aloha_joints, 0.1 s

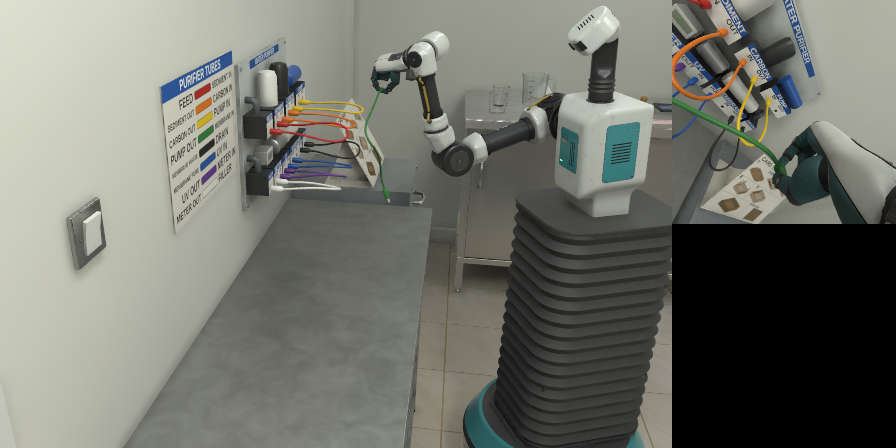R joints 72 -3 97 -54 -109 -18, 503 -350 1241, -1 -55 -84, 82 -48 30, 1, tips 15 36 123, 16 60 124, 6 45 63, -10 43 56, -22 42 51. Torso joints 296. Base. Camera 1074 1535 1668, -21 -89 -40, -97 22 0
[1.249, -0.061, 1.701, -0.946, -1.911, -0.320, 0.01, 0.015, 0.036, 0.123, 0.016, 0.060, 0.124, 0.006, 0.045, 0.063, -0.010, 0.043, 0.056, -0.022, 0.042, 0.051, 0.296, 0.000, 0.000, 0.000]

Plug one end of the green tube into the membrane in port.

[1.208, -0.068, 1.767, -0.875, -1.900, -0.493, 0.00, 0.021, 0.071, 0.105, 0.023, 0.026, 0.106, 0.006, 0.044, 0.063, -0.010, 0.043, 0.056, -0.021, 0.041, 0.052, 0.296, 0.000, 0.000, 0.000]
